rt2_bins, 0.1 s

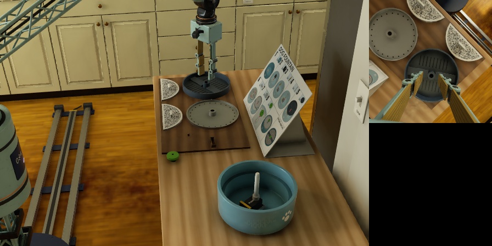R 903 456 94, -1 -2 -100, -58 81 -1, 54. Base. Camera 649 -1434 1079, 6 83 -55, 99 -10 -3

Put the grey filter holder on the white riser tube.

0 128 128 124 128 128 128 176 128 128 128
